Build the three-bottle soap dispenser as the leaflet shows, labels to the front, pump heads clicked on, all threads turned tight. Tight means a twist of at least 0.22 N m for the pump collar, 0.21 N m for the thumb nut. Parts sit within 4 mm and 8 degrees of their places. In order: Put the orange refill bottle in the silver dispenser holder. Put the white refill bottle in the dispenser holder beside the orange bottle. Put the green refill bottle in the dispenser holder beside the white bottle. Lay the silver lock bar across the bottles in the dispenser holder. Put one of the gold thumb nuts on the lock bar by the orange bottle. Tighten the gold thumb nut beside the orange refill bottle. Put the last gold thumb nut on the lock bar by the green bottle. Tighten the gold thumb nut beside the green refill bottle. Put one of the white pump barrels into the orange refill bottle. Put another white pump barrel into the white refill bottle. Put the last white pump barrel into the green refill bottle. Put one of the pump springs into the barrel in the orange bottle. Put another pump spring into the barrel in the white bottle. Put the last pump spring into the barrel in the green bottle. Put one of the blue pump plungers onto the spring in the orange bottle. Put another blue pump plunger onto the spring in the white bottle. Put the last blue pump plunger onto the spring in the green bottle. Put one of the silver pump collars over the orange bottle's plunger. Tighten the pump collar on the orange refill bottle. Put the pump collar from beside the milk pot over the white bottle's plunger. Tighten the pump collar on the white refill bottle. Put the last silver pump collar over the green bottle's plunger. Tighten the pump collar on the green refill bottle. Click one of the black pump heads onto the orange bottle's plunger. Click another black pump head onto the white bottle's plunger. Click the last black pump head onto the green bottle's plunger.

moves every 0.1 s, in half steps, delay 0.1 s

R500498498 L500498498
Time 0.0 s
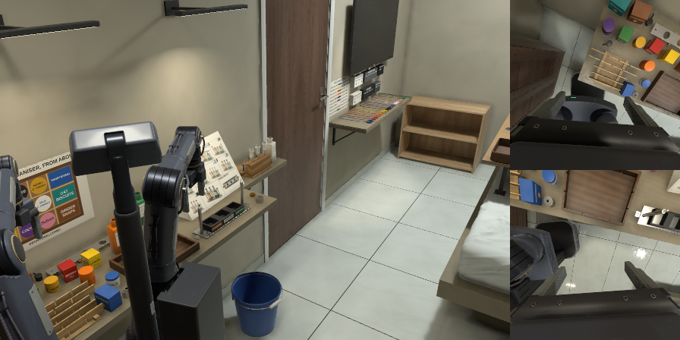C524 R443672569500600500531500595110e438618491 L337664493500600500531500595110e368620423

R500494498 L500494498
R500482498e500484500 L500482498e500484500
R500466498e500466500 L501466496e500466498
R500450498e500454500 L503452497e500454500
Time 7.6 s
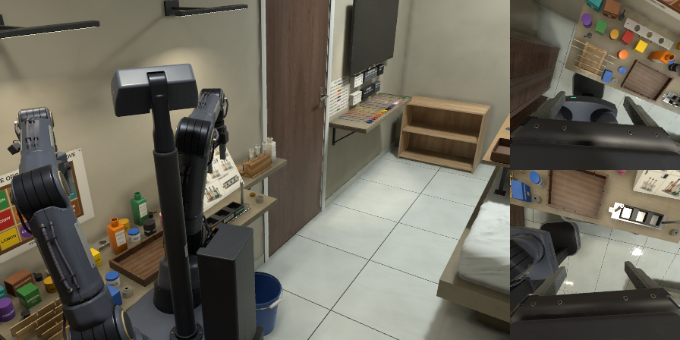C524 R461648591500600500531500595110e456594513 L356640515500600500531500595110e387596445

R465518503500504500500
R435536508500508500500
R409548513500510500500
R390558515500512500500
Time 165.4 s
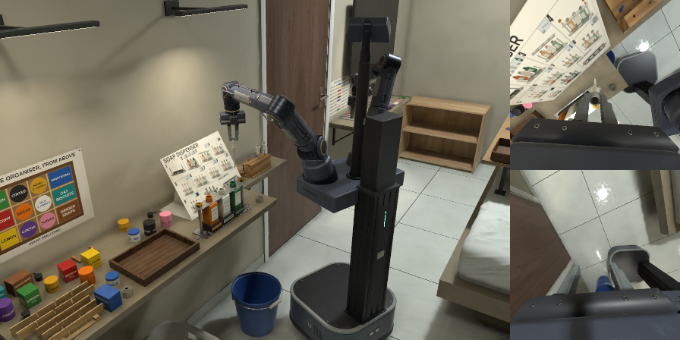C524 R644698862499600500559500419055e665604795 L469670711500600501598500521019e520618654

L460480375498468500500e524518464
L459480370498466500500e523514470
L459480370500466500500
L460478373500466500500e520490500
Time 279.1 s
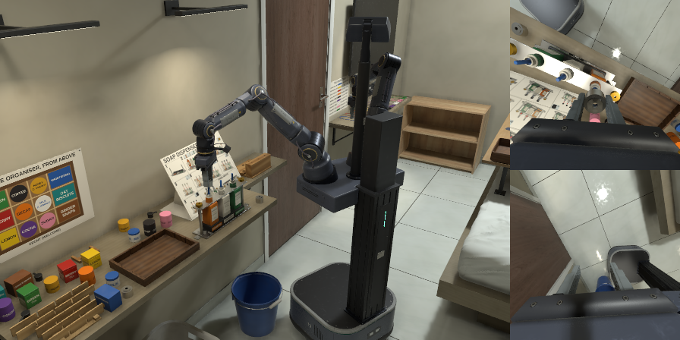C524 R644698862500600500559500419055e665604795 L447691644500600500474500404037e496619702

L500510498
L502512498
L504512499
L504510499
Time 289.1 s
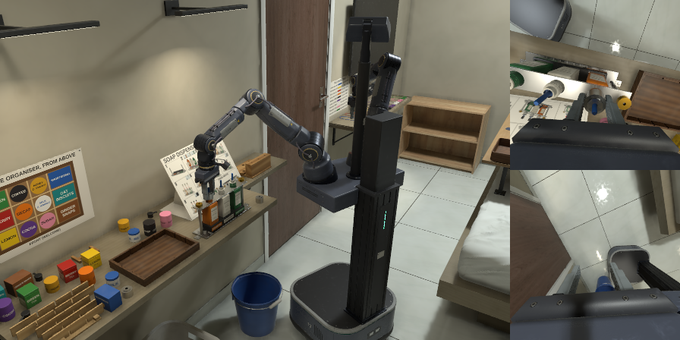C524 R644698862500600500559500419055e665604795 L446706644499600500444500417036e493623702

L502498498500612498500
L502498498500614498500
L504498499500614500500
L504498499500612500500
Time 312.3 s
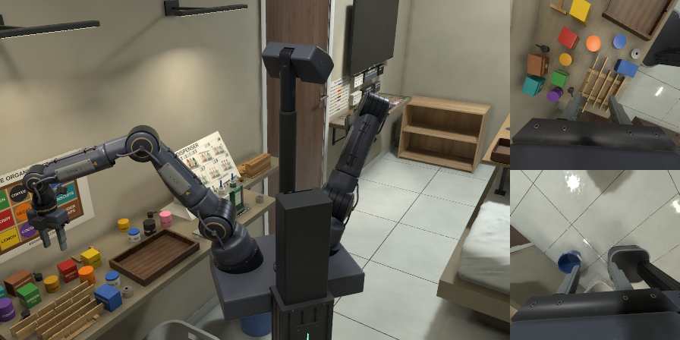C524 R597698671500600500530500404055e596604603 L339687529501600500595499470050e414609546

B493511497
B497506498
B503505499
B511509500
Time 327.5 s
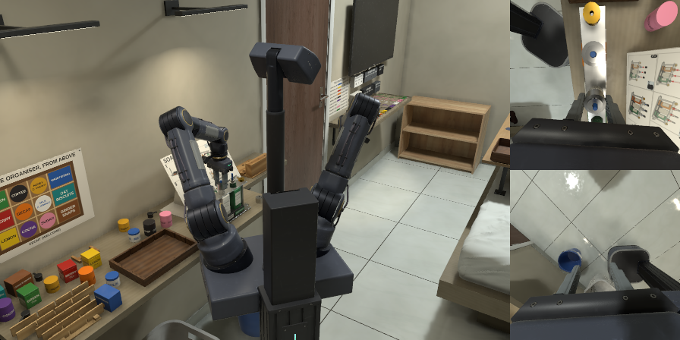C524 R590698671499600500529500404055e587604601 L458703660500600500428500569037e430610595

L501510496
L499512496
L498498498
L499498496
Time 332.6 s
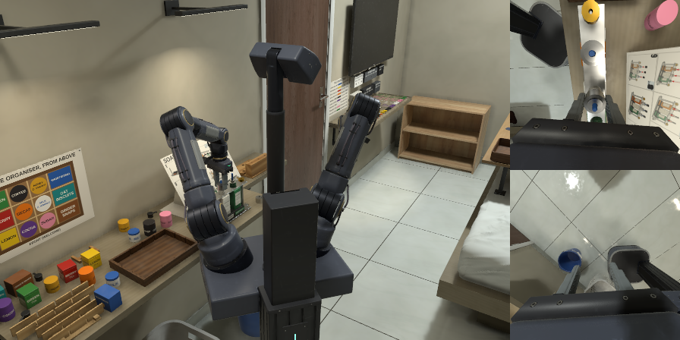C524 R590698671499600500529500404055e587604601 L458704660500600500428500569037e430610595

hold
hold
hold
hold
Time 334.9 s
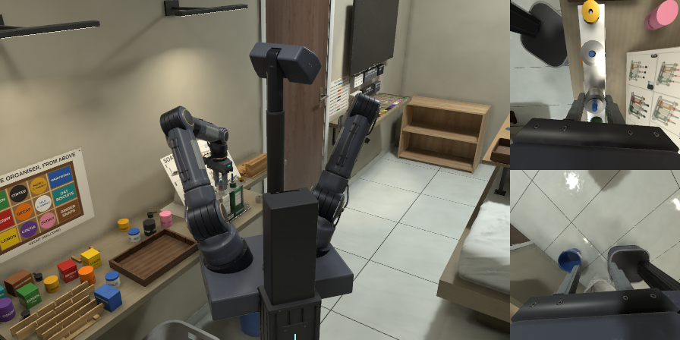C524 R590698671499600500529500404055e587604601 L458704660500600501427500569037e430610595

L498506502
hold
L498506500
L500504498
L502506498
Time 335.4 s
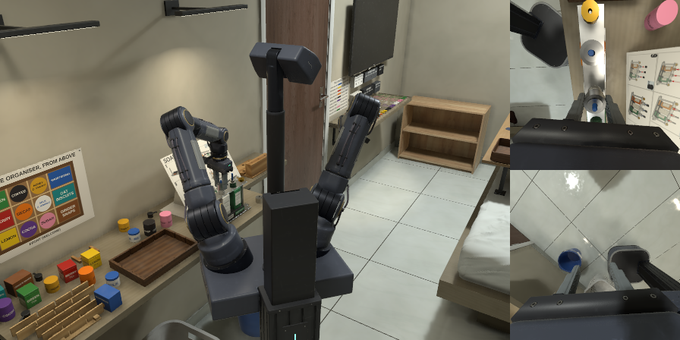C524 R590698671499600500529500404055e587604601 L458704661500600500428500569037e430611596

hold
L502504498
L503504497
L503506495
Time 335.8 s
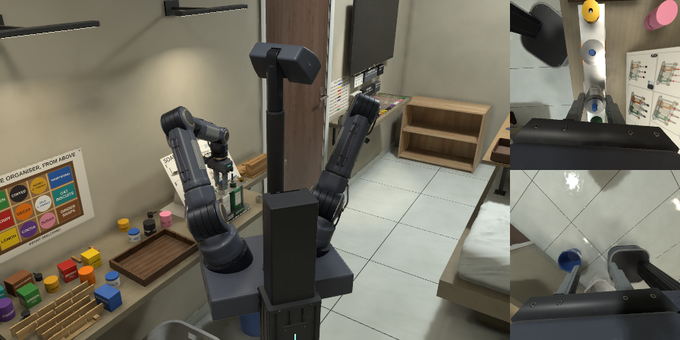C524 R590698671499600500529500404055e587604601 L458704661500600500427500569037e431611596

L502506492
hold
L500504492
L498504491
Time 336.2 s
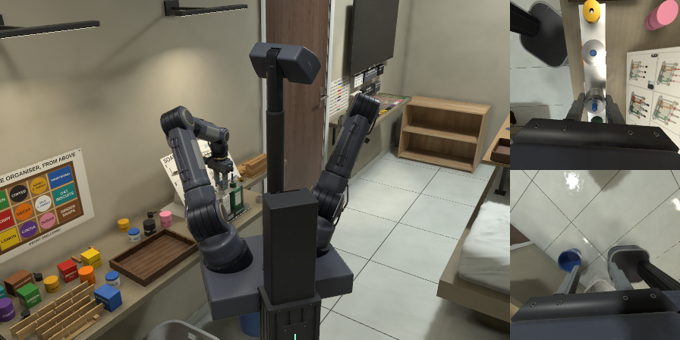C524 R590698671499600500529500404055e587604601 L458704660500600501427499569037e431610595

L498506491
L497506493
L495506495
L495506497
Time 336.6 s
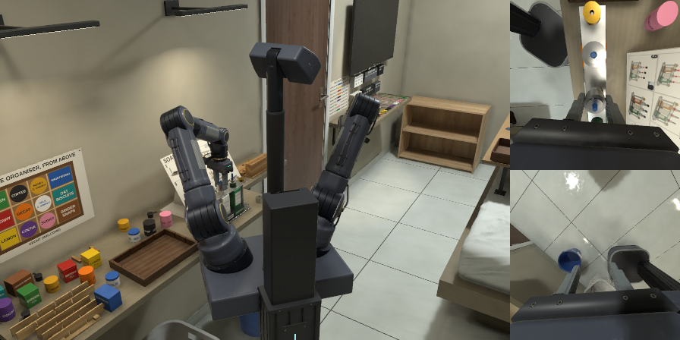C524 R590698671499600500529500404055e587604601 L458704660500600501427499569037e431610595

L494506499
L494506499
L494506501
L494506501
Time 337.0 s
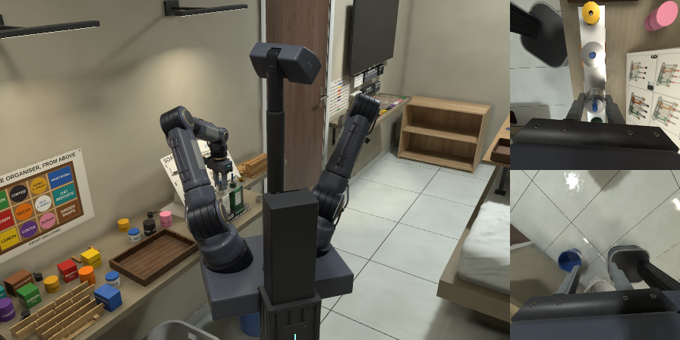C524 R590698671499600500529500404055e587604601 L457704660500600501427500569037e430610595

L494506501
L496506501
hold
L498506502
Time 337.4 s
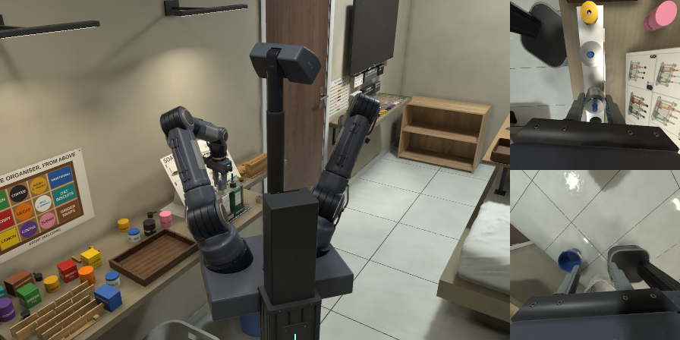C524 R590698671499600500529500404055e587604601 L457704660500600500427500569037e430610595

L500506502
L500506502
L502506502
L502506500
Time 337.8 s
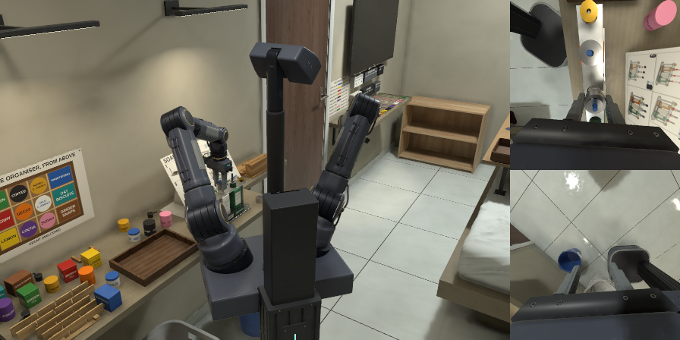C524 R590698671499600500529500404055e587604601 L457704661500600500427500569037e431611596

L504506499
L505504497
hold
L504506499
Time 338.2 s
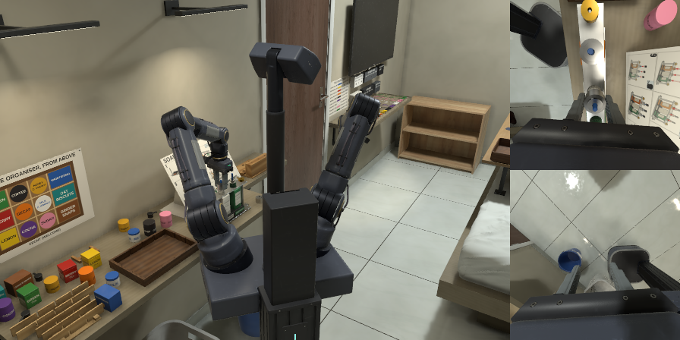C524 R590698671499600500529500404055e587604601 L458704661500600500427500569037e431611596

L505506497
L505506495
L503504495
L503504495
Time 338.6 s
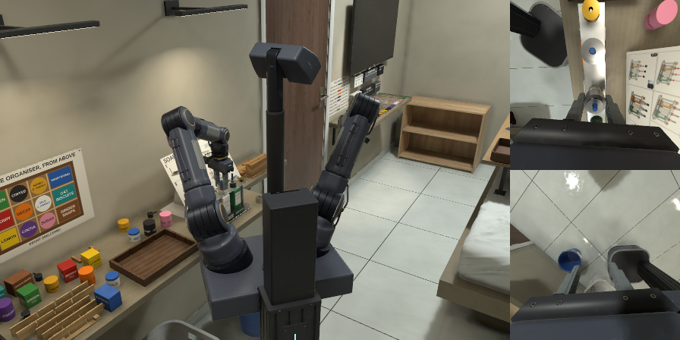C524 R590698671499600500529500404055e587604601 L458704661499600500427499569037e431610596

L504506493
L502506490
hold
L502504490
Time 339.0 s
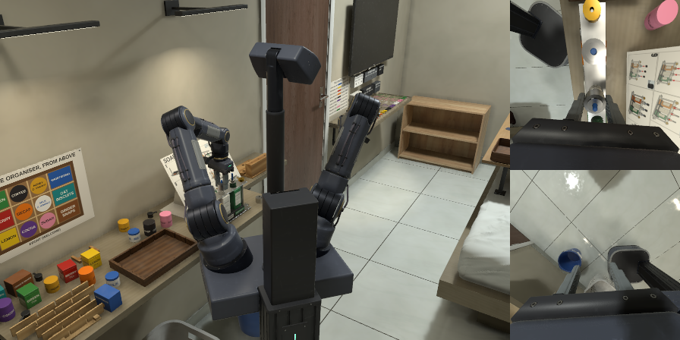C524 R590698671499600500529500404055e587604601 L458704660499600501427499569037e431610595

L500506490
hold
L501502496
L500504498
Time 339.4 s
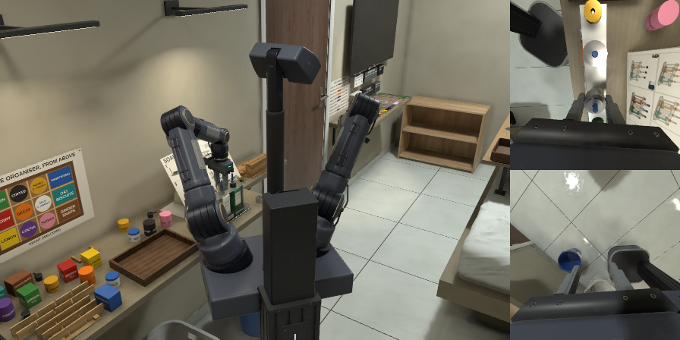C524 R590698671499600500529500404055e587604601 L458704660499600501427499569037e431610595

hold
L501506496
L500508498
hold
L499508496
hold
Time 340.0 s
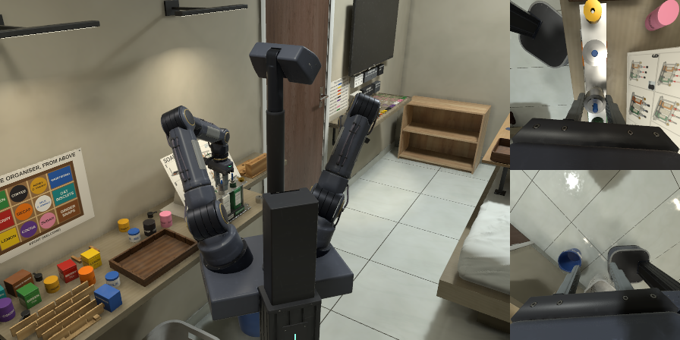C524 R590698671499600500529500404055e587604601 L458704660499600501427499569037e431610595

L499506496500502500500
hold
hold
hold
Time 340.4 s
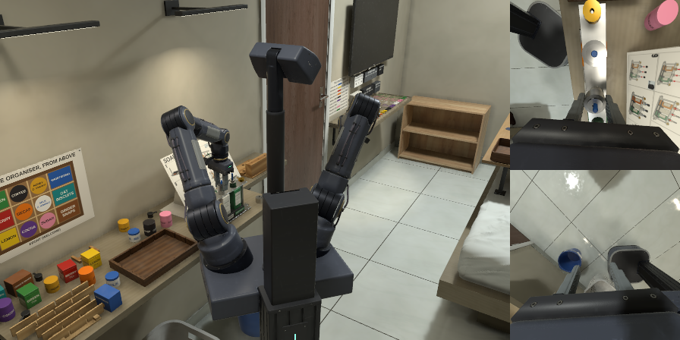C524 R590698671499600500529500404055e587604601 L458704660499600501428498569037e431610595

L498504498
L500504498
L501506496
L501506494
L497506493
L497506495
L497506497
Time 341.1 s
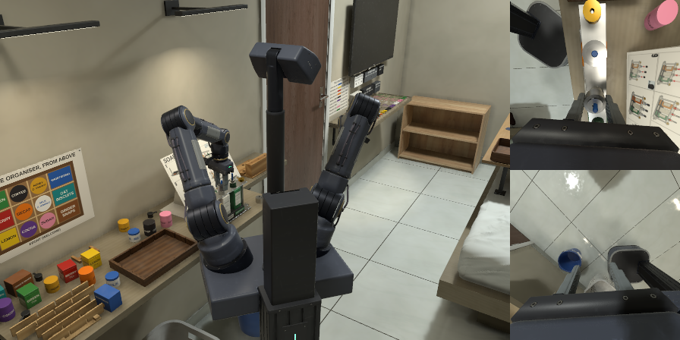C524 R590698671499600500529500404055e587604601 L458704660499600502428498569037e431610595

hold
L498506500
hold
L500506498
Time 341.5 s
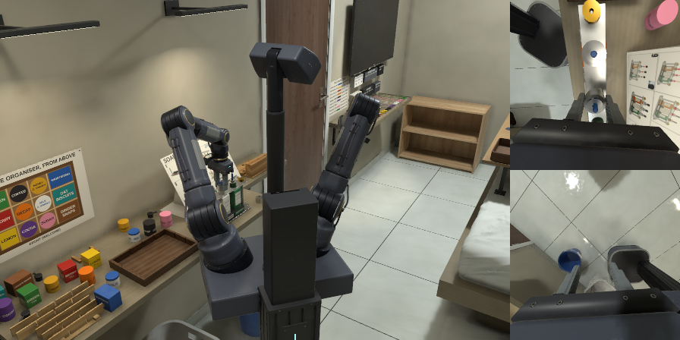C524 R590698671499600500529500404055e587604601 L458704660499600501428498569037e431610595

L500506498
L502504498
hold
L503506495
hold
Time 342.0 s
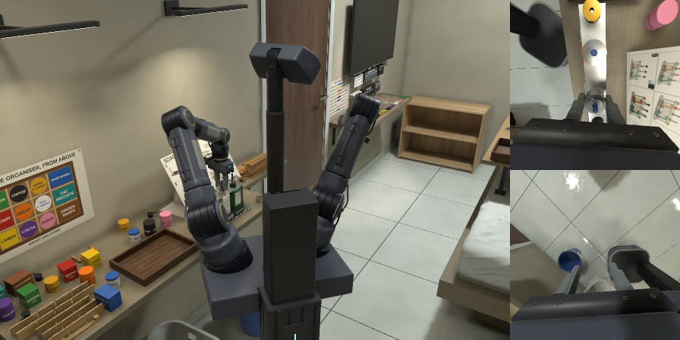C524 R590698671499600500529500404055e587604601 L458704660499600501428498569037e431610595

L501506494
L502506492
L500506490
L500504490
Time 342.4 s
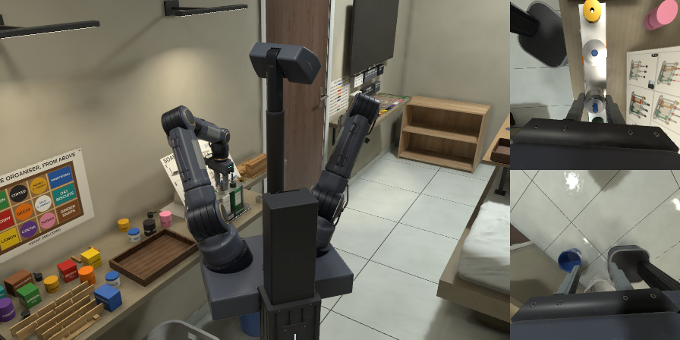C524 R590698671499600500529500404055e587604601 L458704660499600502428498569037e432610595

L500506490
L498506491
hold
hold
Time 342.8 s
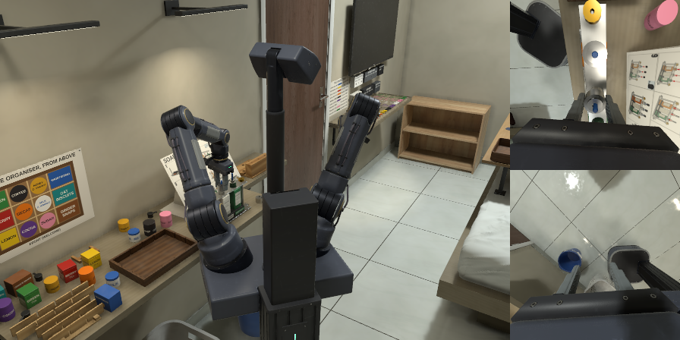C524 R590698671499600500529500404055e587604601 L458704659499600502428498569037e431609594

L497506495
L495508497
hold
L496506499
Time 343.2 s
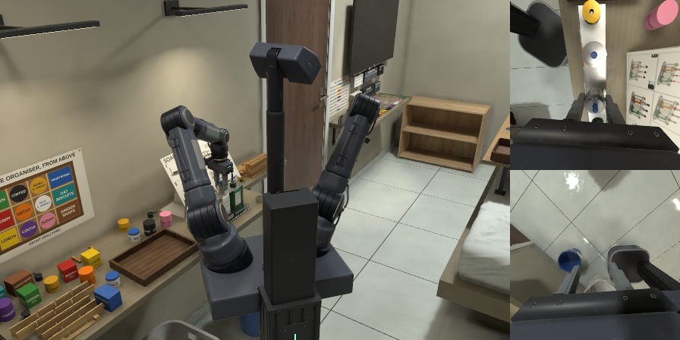C524 R590698671499600500529500404055e587604601 L458704660499600502428498569037e431609594

hold
L496506501
hold
L498506500
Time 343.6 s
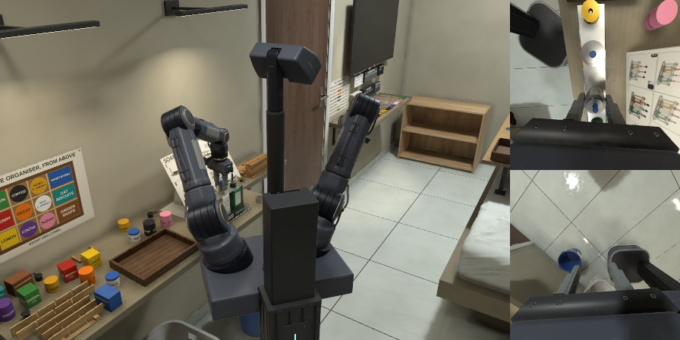C524 R590698671499600500529500404055e587604601 L458704660499600501428499569037e431610595

L502506500
hold
L502506498
L505506497
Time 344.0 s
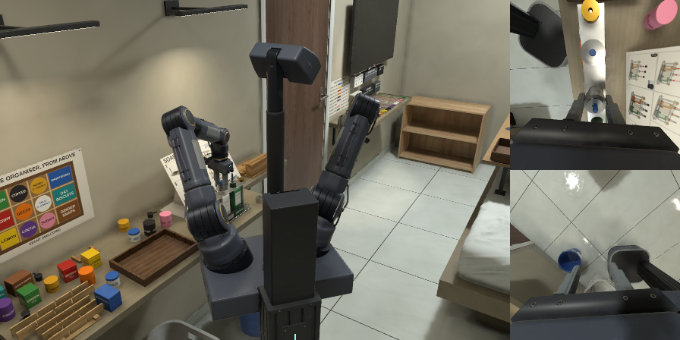C524 R590698671499600500529500404055e587604601 L458704660499600501428499569037e431610595

hold
L504506499
L505506497
L507504497
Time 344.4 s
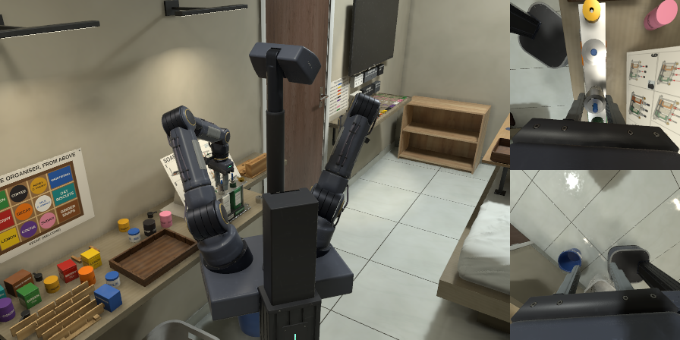C524 R590698671499600500529500404055e587604601 L458704660498600501428498569037e432610596

L507504495
L508506493
hold
L508504492
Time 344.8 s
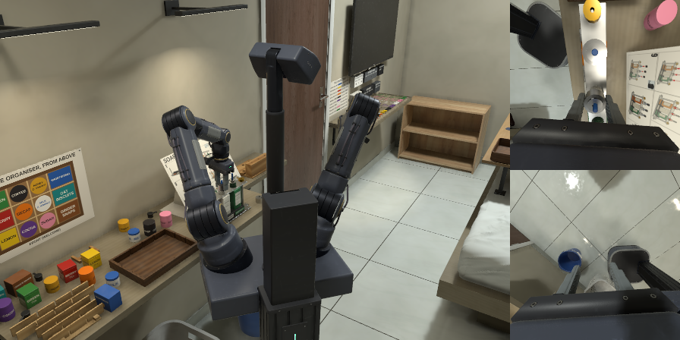C524 R590698671499600500529500404055e587604601 L459704660498600502428497569037e432610595

L508504490
L507506487
hold
L507504487
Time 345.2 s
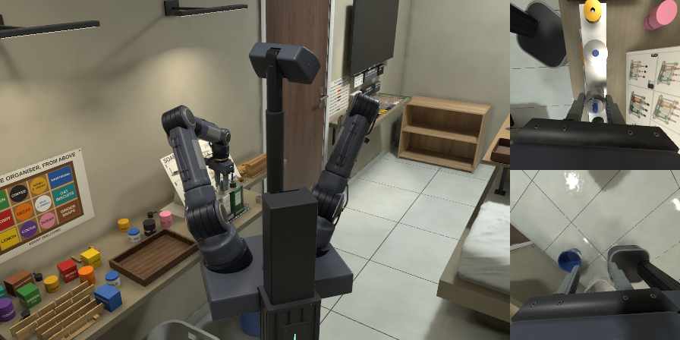C524 R590698671499600500529500404055e587604601 L459704660498600502428497569037e432609594

L505506489
L504506493
L501506494
L498506498
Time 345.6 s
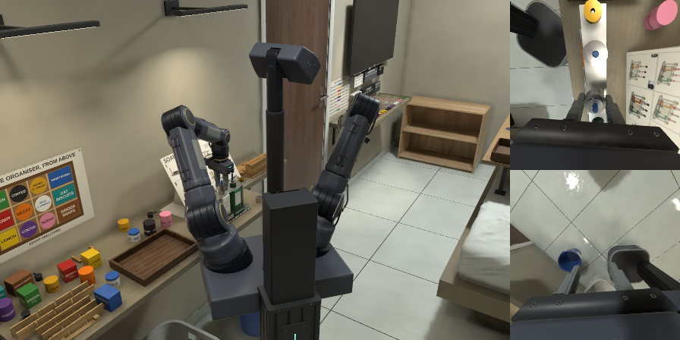C524 R590698671499600500529500404055e587604601 L458704660498600502428497569037e432609594

hold
L498506500
L496506499
hold
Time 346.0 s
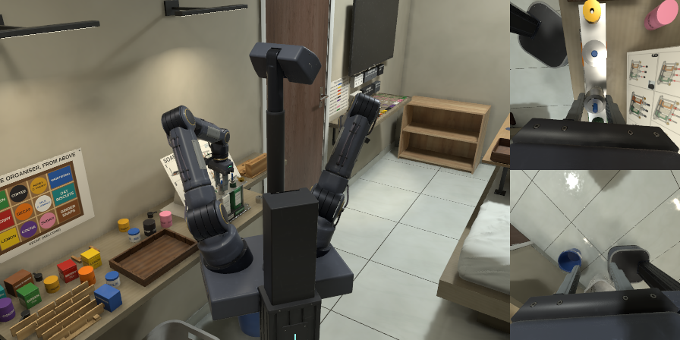C524 R590698671499600500529500404055e587604601 L458704660499600501428498569037e432610595

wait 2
L495506495
hold
L493506496
L492506498
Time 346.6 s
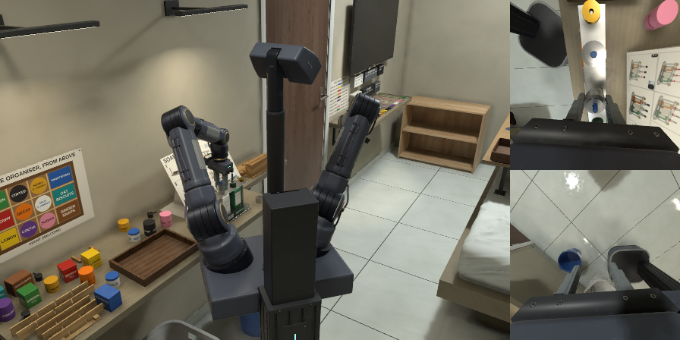C524 R590698671499600500529500404055e587604601 L458704660499600502428498569037e431610595

hold
L495506497
L494506499
L492506498
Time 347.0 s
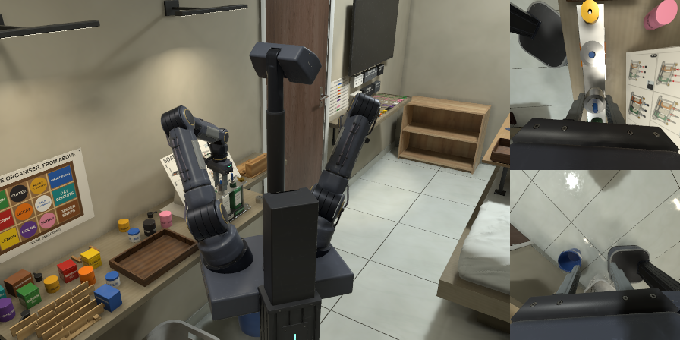C524 R590698671499600500529500404055e587604601 L458704660499600502428499570037e431610595

hold
L496506501
L498502500
L497502497
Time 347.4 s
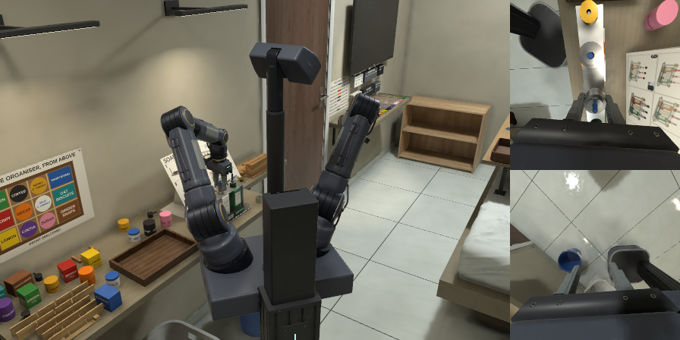C524 R590698671499600500529500404055e587604601 L457705660500600500428500569037e431610595

L497504495500500500500
hold
L497506497498500500500
L499508496
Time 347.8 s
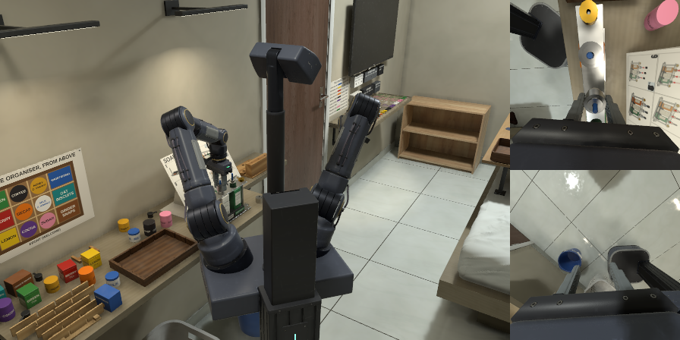C524 R590698671499600500529500404055e587604601 L457705660500600500428500569037e431610595

L499508496498500498500
hold
L499506496
hold
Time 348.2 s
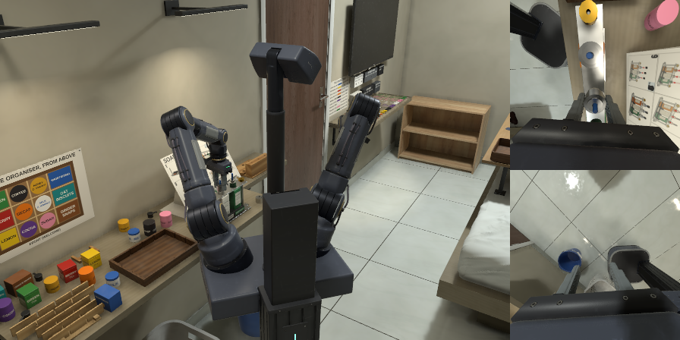C524 R590698671499600500529500404055e587604601 L457705660500600500428500569037e431610595

hold
L501504496
L501504494
hold
L499506494
L497506493
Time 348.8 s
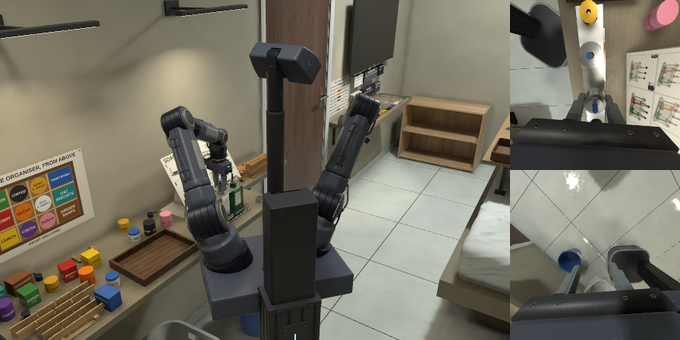C524 R590698671499600500529500404055e587604601 L457705660500600500428500570037e431610595

L497506495498500500500
L498506498
L498506500
hold
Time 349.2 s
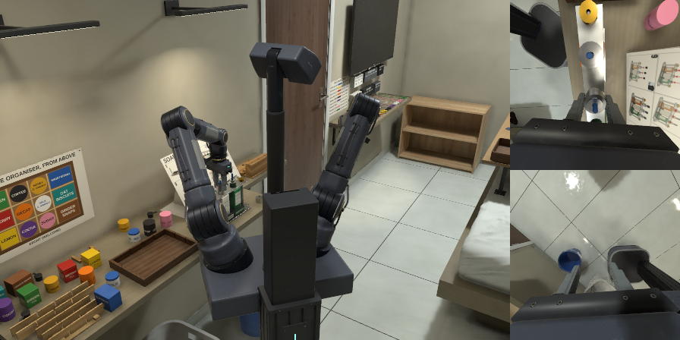C524 R590698671499600500529500404055e587604601 L457705660500600500428500570037e431610595

L498504498
L500504498
L503506497
hold
L501504494
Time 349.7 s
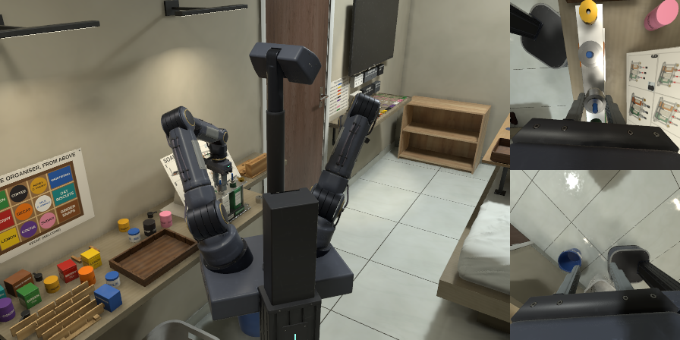C524 R590698671499600500529500404055e587604601 L457705660500600500428500569037e431610596

hold
hold
hold
L501504496498544498500
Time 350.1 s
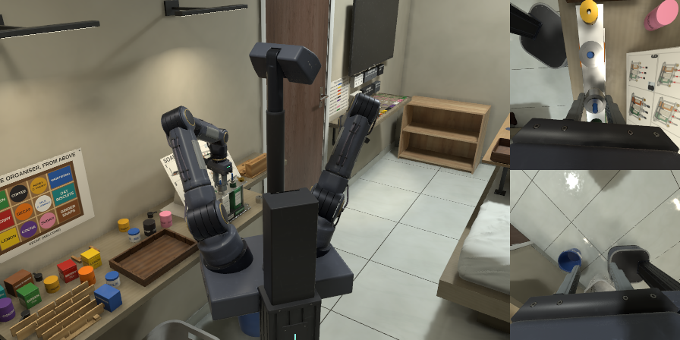C524 R590698671499600500529500404055e587604601 L457705660500600500428500569037e431610595

L501504496498588498500
L501506496498612498500
L501506496498614498500e467520509
L501506496498614498500
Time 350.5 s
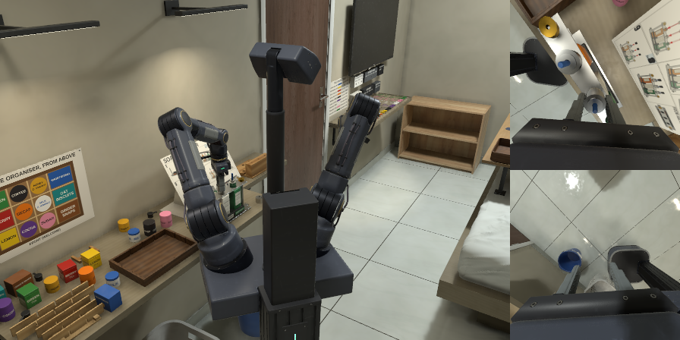C524 R590698671499600500529500404055e587604601 L457705660500600500479500598037e428612596

L501506494498612498500
L501506494498614498500
L501506494498616500500e471524510
L499504496498616500500
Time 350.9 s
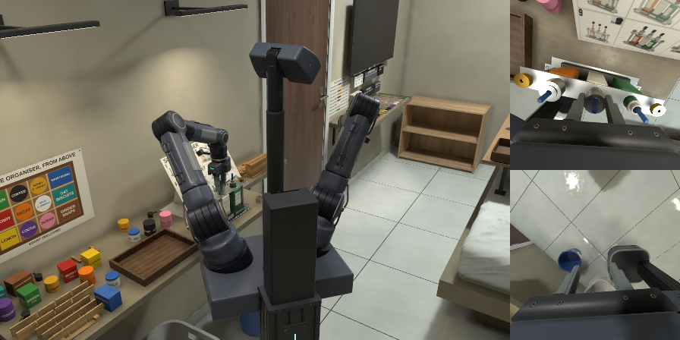C524 R590698671499600500529500404055e587604601 L457705660500600501554499584037e423615597

L499504496498614500500
L499504494498612500500
L499504494498612500500e473528511
L497504493498616500500
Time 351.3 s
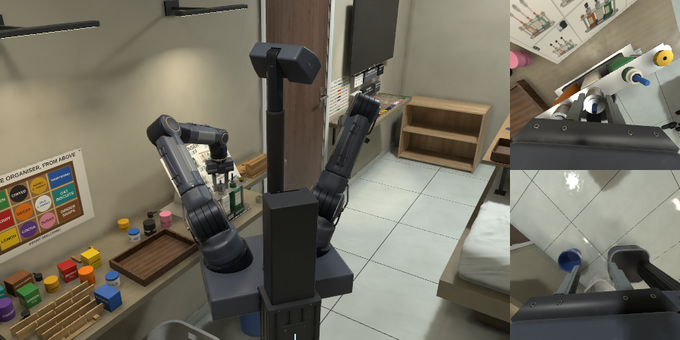C524 R590698671499600500529500404055e587604601 L458705660501600501598499520037e418619598

L497504495498614500500
L497506495500614500500
L497506495500614502500e477530513
L497504495500612502500
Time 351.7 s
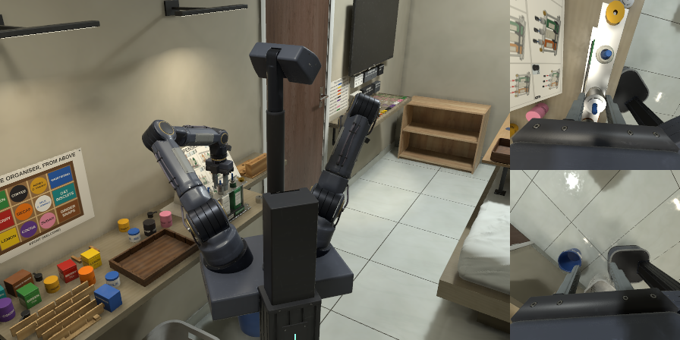C524 R590698671499600500529500404055e587604601 L458705660501600501583499444037e413623599

L497506495500614500500
L497506495500614500500e481532510
L497506495500614502500
L497506497500614502500
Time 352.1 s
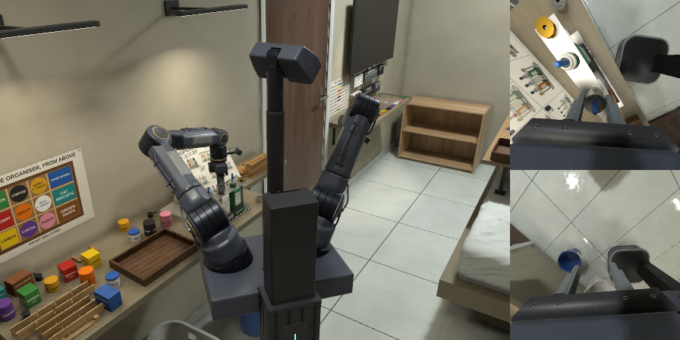C524 R590698671499600500529500404055e587604601 L458706660501600500518500402037e409629601

L497504497500612500500e481532510
L497504497500612500500
L497504497500612500500
L497504497500616500500e484532509
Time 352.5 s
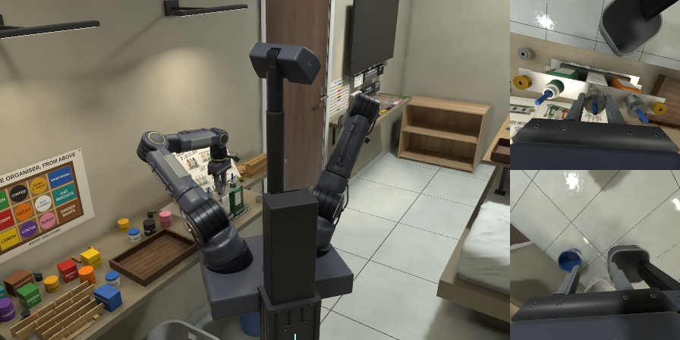C524 R590698671499600500529500404055e587604601 L458706660501600500443500418037e405634603

L498504498502614500500
L498504498502616500500
L498504498500606498500e490530510
L498504498500570498500
